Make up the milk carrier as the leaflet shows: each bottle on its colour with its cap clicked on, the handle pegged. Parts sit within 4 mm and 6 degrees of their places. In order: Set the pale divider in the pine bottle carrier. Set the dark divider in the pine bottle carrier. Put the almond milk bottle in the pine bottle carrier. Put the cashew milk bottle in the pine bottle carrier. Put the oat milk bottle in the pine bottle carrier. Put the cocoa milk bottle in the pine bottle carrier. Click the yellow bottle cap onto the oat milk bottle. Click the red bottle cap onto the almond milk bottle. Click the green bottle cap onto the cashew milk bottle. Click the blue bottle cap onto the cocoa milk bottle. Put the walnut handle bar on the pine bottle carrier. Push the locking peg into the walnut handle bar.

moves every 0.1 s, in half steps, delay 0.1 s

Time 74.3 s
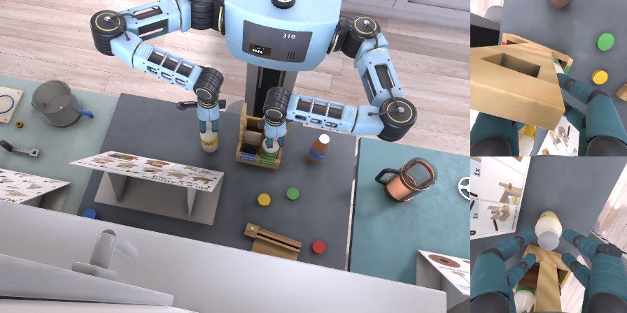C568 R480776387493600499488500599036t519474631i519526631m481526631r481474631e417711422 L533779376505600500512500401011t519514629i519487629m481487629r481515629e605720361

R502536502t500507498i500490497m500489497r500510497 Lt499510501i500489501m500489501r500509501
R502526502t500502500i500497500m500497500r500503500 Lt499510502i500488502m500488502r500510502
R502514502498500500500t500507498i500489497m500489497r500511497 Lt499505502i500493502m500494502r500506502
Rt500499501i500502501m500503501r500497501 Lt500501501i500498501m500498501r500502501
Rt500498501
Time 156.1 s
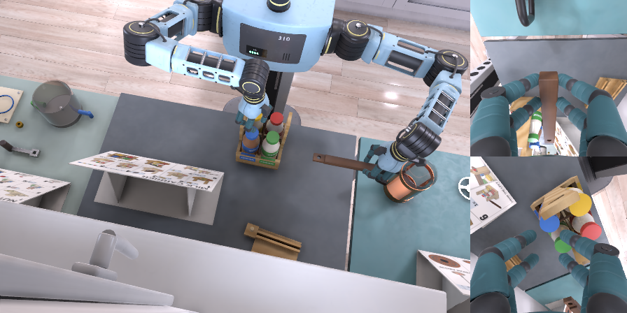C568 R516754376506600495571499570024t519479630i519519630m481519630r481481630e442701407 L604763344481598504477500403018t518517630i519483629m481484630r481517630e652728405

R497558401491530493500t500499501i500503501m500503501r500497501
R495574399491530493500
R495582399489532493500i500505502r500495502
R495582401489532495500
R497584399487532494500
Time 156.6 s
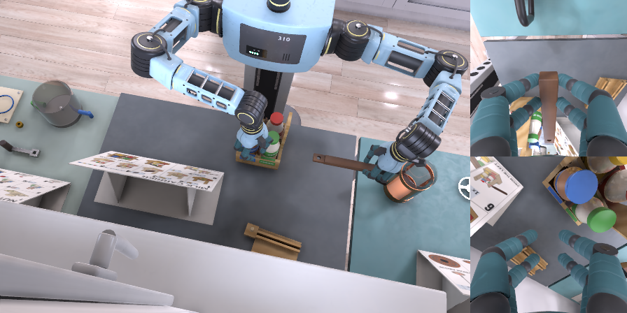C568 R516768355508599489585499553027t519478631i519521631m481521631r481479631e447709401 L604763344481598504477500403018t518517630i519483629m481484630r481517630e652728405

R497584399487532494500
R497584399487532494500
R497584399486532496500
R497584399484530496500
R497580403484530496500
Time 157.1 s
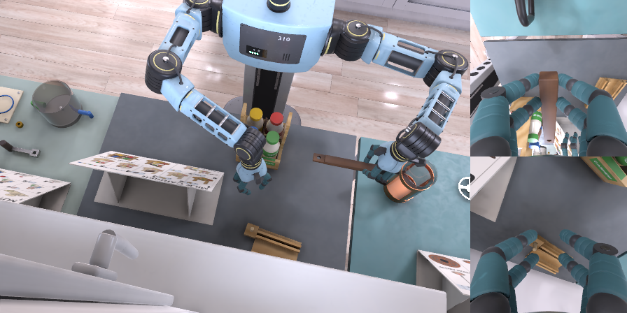C568 R516786333508598480594499533028t519478631i519522631m481522631r481478631e456719395 L604763344481598504477500403018t518517630i519483629m481484630r481517630e652728405

R496574409486528496500
R497566421488526499500
R497556433488522499500
R498544449490516499500
R498532464492512499500
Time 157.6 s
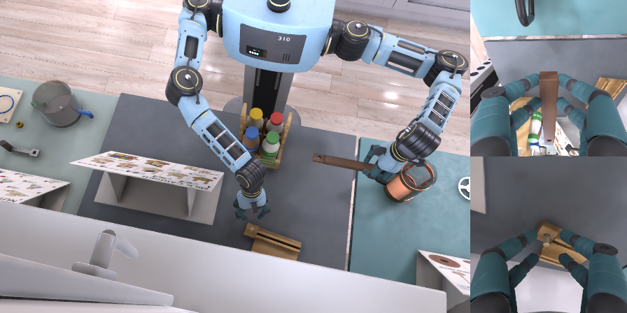C568 R516799316505596473599499516028t519478631i519522631m481522631r481478631e468730392 L604764344481598504477500403018t518517630i519483629m481484630r481517630e652728405

R498520478494508499500
hold
hold
hold
R498500504
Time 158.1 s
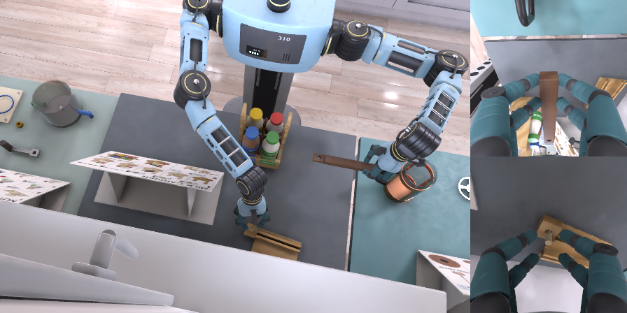C568 R516802313504595470599500512028t519478631i519522631m481522631r481478631e471732391 L604763344481598504477500403018t518517630i519483629m481484630r481517630e652728405

R498510504
R498522504
R498534504498500502500
R498538504t500501500i500499500r500501500
R498534504t500505499i500492498m500493498r500508498
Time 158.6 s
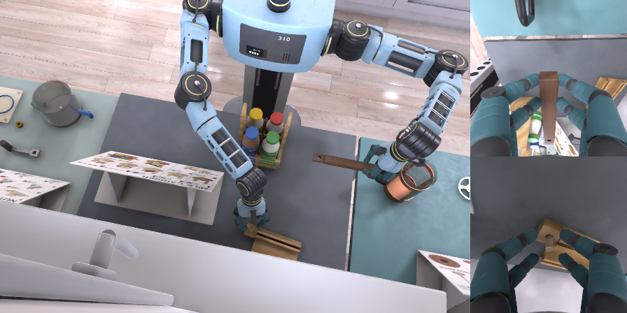C568 R516807313504595469599500512027t519478631i519522631m481522631r481478631e472735391 L604764344481598504477500403018t518517630i519483629m481484630r481517630e652728405

R498526504t500503500i500497500m500497500r500503500
Rt500506498i500490497m500491497r500509497
Rt500499501i500501501m500502501r500499501
R500500504m500502501r500498501
Rt500503501i500498501m500499502r500502501
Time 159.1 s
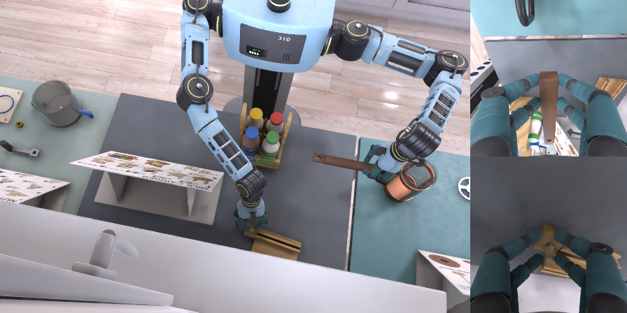C568 R515810313503595469599501512019t519482631i519516631m481518630r481483630e473737392 L604764344481598504477500403018t518517630i519483629m481484630r481517630e652728405

hold
Rt500506500i500495500m500496500
Rt500505500i500496500m500495500r500504500
Rt500505500i500496500m500495500r500504500
Rt500505500i500495500m500495500r500504500
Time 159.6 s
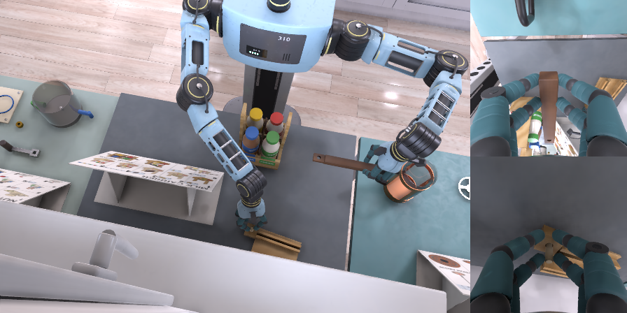C568 R516810313503595469599501512006t519489631i519511631m481513631r481487631e473737392 L604764344481598504477500403018t518517630i519483629m481484630r481517630e652728405

Rt500505500i500495500m500500499r500499500
Rt500505500i500495500m500500499
Rt500501500i500499500m500497499r500502500
Rt500507496i500490495m500486495r500513495
Rt500509495i500485492m500482493r500518493
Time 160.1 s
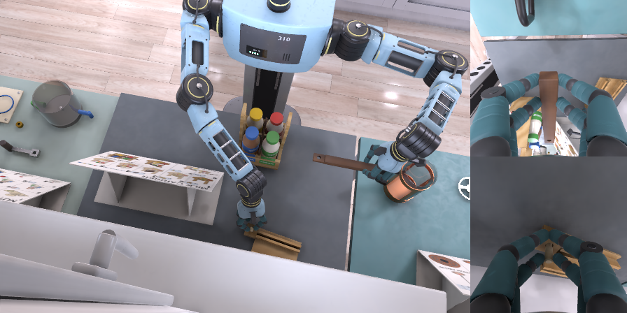C568 R516810313503595469599501512000t519494631i519507631m481512631r481488631e473737392 L604764344481598504477500403018t518517630i519483629m481484630r481517630e652728405

Rt500511494i500483491m500480491r500520491
Rt500503498i500493497m500491497r500510496
Rt500500499i500498499m500495498r500505498
Ri500499499
Rt500501500
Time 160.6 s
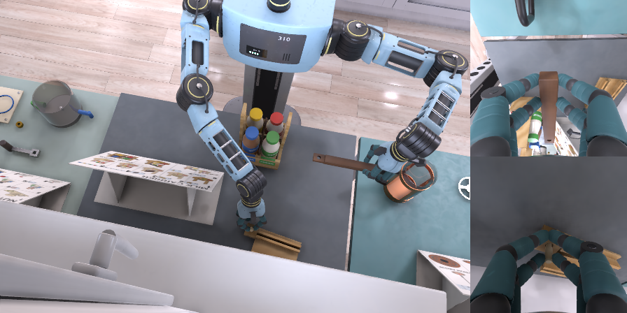C568 R516810313503595469599501512000t519493630i519507630m481512631r481488631e473737392 L604764344481598504477500403018t518517630i519483629m481484630r481517630e652728405

R498488504 L497492506
R498470504 L497480512
R499446508498494500500t500501499 L493474529t501486495i499528486m499526488r499469482
R500426516498482500500 L486478557500502500500
R501422524498470500500i500497499e459448503 L479490582500504500500
R502430532498460498500t500502500 L474504602t500485494i499530484m499528486r499467480
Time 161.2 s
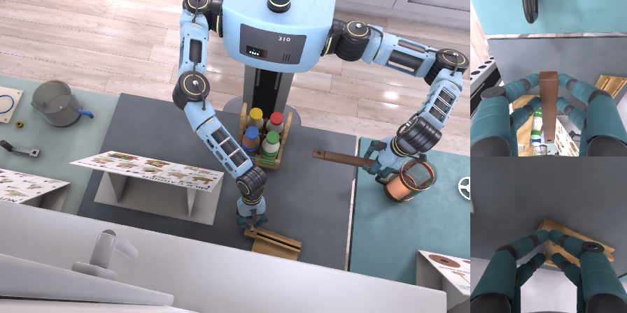C568 R516802314505595469598501518000t519493630i519507630m481512631r481488631e467730392 L603760349481598504477499403018t519517630i519483630m481484630r481517630e654728410

R504444537498454498500 L472514606502504500500t500482492i499533480m499532482r499464476
R504456539498452498500i500497499 L469520599504504502500t500479491i499536477m499535479r499461473
R504462539498450498500t500502499 L463516580t500478490i499538475m499536477r499460471
R504464537498450498500 L456510555
R504464537498450498500 L454502533502502500500
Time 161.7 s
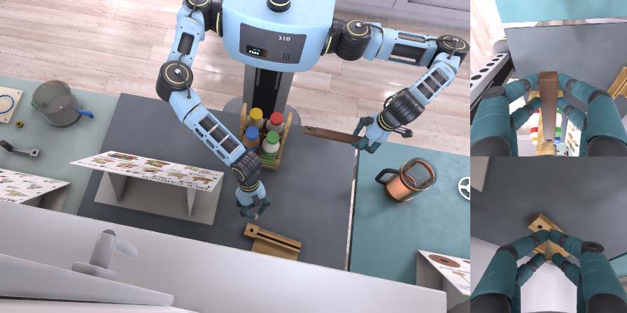C568 R517791321516594470587500549000t519494631i519507630m481512631r481488631e457724394 L597763368481598504474499403017t518516630i519483629m481484630r481517630e657729420

R504466537498450498500 L460500518
R504466539498450498500 L473500511t500481492i499535478m499534480r499463475
R504466539498450498500 L485500506t500487495i499528485m499526487r499469482
R506464539498452498500 L493498505i499528485m499526487r499469482
R506464537500452498500 Li499528485m499526487r499469482
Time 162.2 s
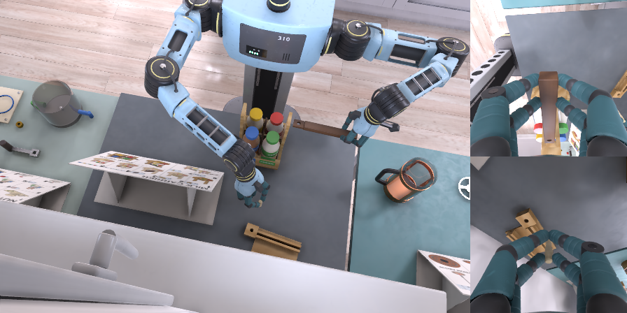C568 R518784328527593476564501577000t519494630i519507630m481512631r481488631e450722396 L590764371481598505473500404018t518517630i519483630m481484630r481517630e657729417

R506464537500452498500 Li499528485m499526487r499469482
R504464537500450496500
R504466537498450496500
R504466537498452496500
R506466537500452496500
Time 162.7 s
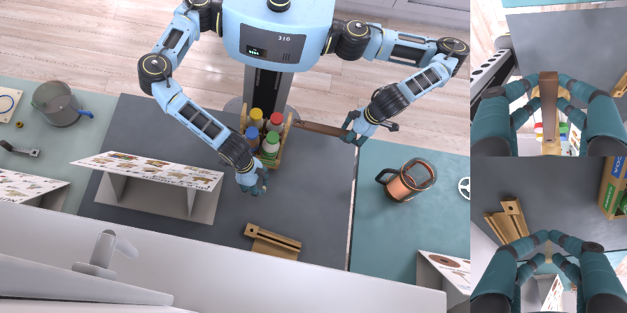C568 R520776336536593487533500594000t519494630i519507630m481512631r481488631e446722398 L590764371481598506473500404018t518517630i519483630m481484630r481517630e657729417

R506466537500452498500
R506464537500450498500
R506464537500450498500
R506464537500450496500
R504466537500452496500
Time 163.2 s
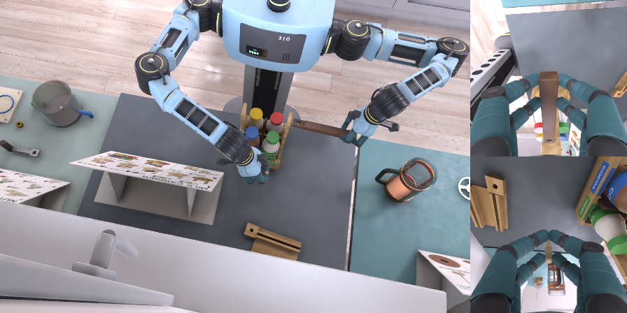C568 R522769344539592500498500600000t519494630i519507630m481512631r481488631e446722398 L590764371481598506473500404018t518517630i519483630m481484630r481517630e657729417

R504466537502452496500
R506466537502452496500
R506464537502450498500
R508464537502450498500
R506464537502450498500
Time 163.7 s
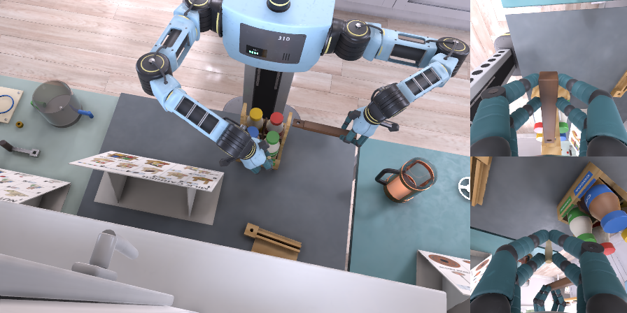C568 R523762351539591515464500593000t519494630i519507630m481512631r481488631e449721397 L590764371481598506473500404018t518517630i519483630m481484630r481517630e657728417

R506466537502452496500
R506466537502452496500
R506466537502452496500
R508464537502452498500
R508464537502452498500
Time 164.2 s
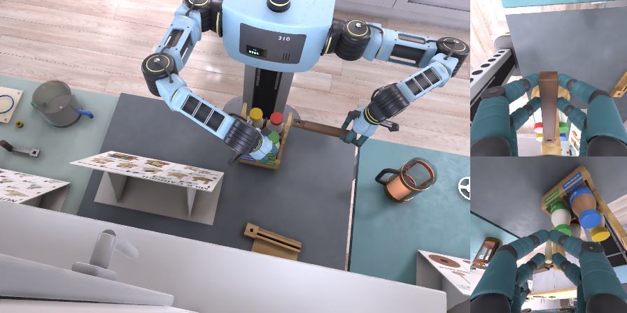C568 R525755359533590529433500575000t519494630i519507630m481512631r481488631e454719396 L590764371481598506473500404018t518517630i519483630m481484630r481517630e657728417

R508464537502450498500
R508466539502450498500
R506466537502452498500e535476496
R506468537502454498500e530472499
R506470533502458498500e532462502
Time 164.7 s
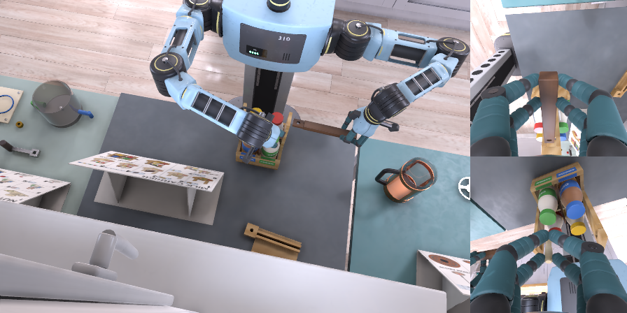C568 R526747366521589540412500547000t519494630i519507630m481512631r481488631e460715395 L590764371481598506473500404018t518517630i519483630m481484630r481517630e657729417

R505474531504462500500e530464503
R503478525502470500500e526466505
R502484518502478500500e519470506
R501490512500486500500
hold
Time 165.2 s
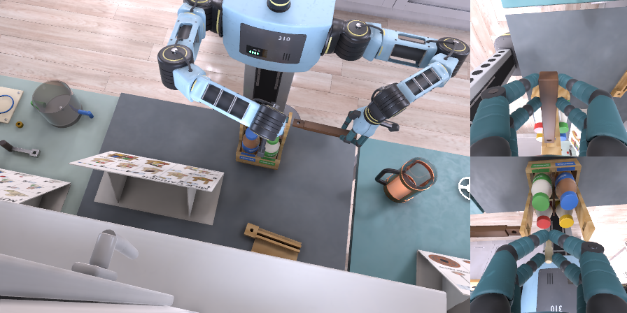C568 R527743371511588546403500524000t519494630i519507630m481512631r481488631e464709396 L590764371481598506473500404018t518517630i519483630m481484630r481517630e657729417

hold
R498498504
hold
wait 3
L496498502500498500500
L494498501502496500500
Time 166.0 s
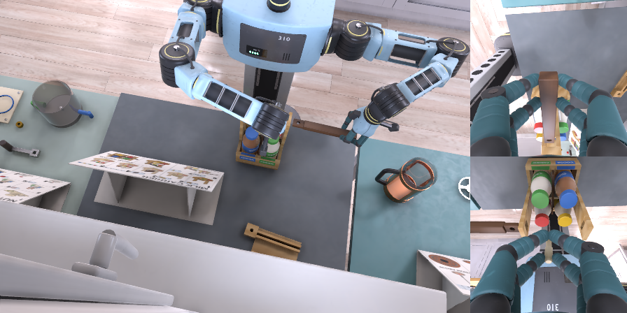C568 R527742372510588546403500522000t519494630i519507630m481512631r481488631e464708396 L590764371481598505474500404018t518517630i519483630m481484630r481517630e657729417

L490498501
L487500505
L485500504
L485498506
L485498506
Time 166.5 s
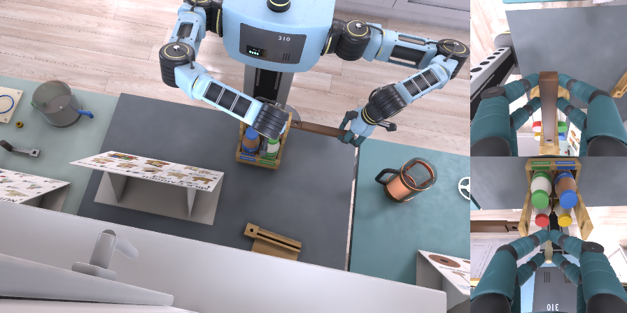C568 R527742372510588546403500522000t519494630i519507630m481512631r481488631e464708396 L588764372481598506475501403018t518517630i519483630m481484630r481517630e656728415

L485498506
L483498506
L483498506
L483498506
L485498506
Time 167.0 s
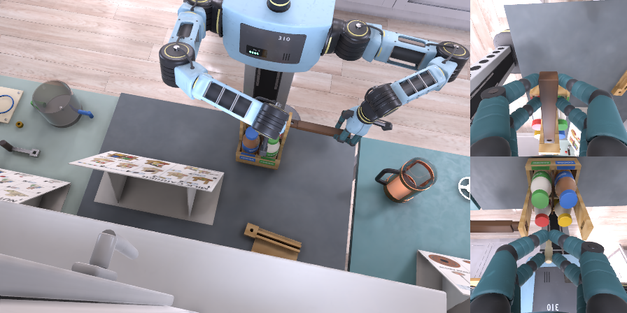C568 R527742372510588546403500522000t519494630i519507630m481512631r481488631e464708396 L585764372481598506475501403018t518517630i519483630m481484630r481517630e655728413

L485498506
L483498506
L483498506
L485498506
L489498505
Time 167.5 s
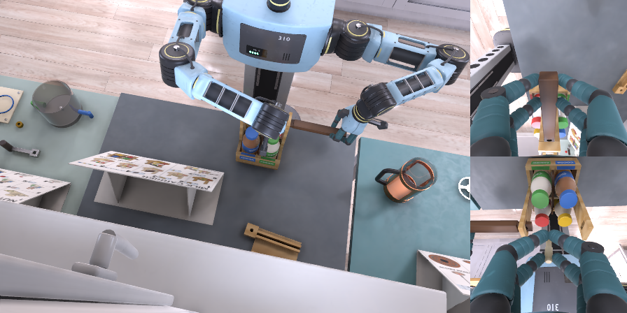C568 R527742372510588546403500522000t519494630i519507630m481512631r481488631e465708396 L582764373481598506475501403018t518517630i519483630m481484630r481517630e654728410

hold
hold
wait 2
L496500504502498498500
L494500503502498496500
L492498503
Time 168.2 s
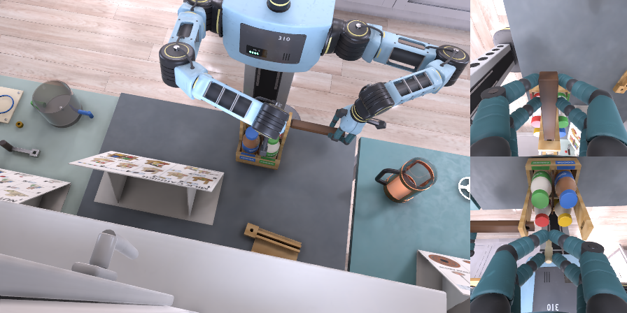C568 R527742372510588546403500522000t519494630i519507630m481512631r481488631e465708396 L581764373482598507476502403018t518517630i519483630m481484630r481517630e654728409

L489498505502500498500
L487498505
L485498506
hold
L500498502t501482493i499534480m499532482r499464477
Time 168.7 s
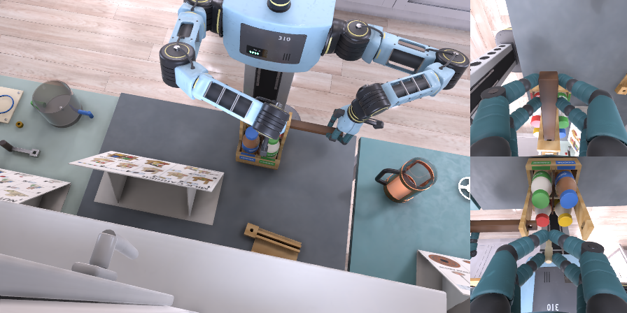C568 R528742372510588546403499522000t519494630i519507630m481512631r481488631e464708396 L580764374483598508476504403018t518517630i519483630m481484630r481517630e653728406

L500498502i499534480m499532482r499464477
Li499534480r499464477
Li499534480r499464477
hold
hold
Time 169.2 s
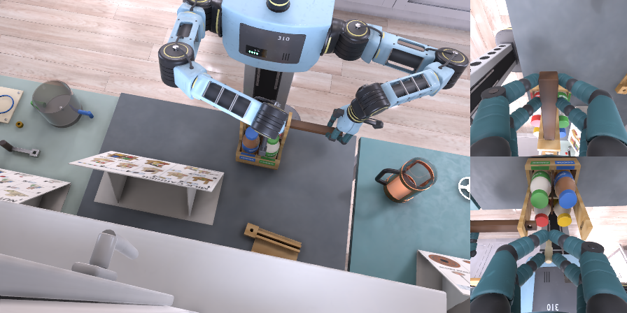C568 R527742372510588546403500523000t519494630i519507630m481512631r481488631e464708396 L580764374483598508476503403018t519517630i519483630m481484630r481517630e653728407

Lt500487495i499528485m499526487r499469482
Li499528485m499526487r499469482
Li499529485m499526487r499469482
L500498502t500486495i499529485m499526487r499469482
L502498502
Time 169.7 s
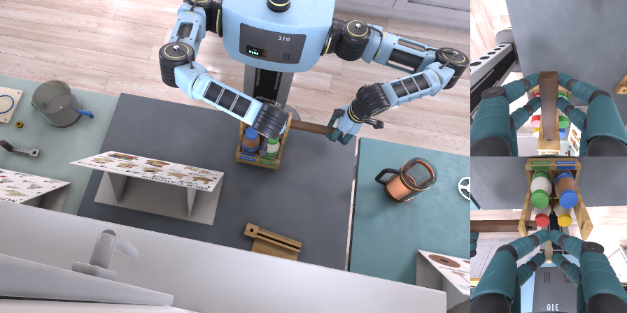C568 R527742372510588546403500523000t519494630i519507630m481512631r481488631e464708396 L580764374483598508476503403018t519517630i519483630m481484630r481517630e653728407

L504498502
hold
L496498504
L492500503
L487500505
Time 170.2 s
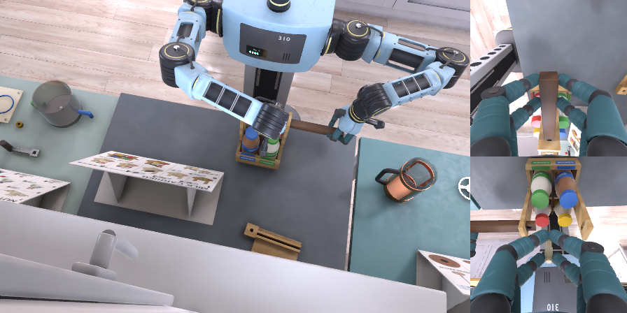C568 R527742372510588546403500522000t519494630i519507630m481512631r481488631e465708396 L580764374482598508476503403018t518517630i519483630m481484630r481517630e653728408

L487500505
L489498505
hold
L498498504502500500500
hold
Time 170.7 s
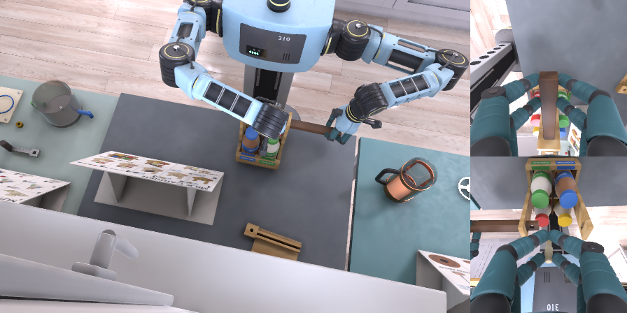C568 R527742372510588546403500522000t519494630i519507630m481512631r481488631e465708396 L578764374482598508476504403018t518517630i519483630m481484630r481517630e653728406

hold
L498498502
L494498503
L485498506
L473498509
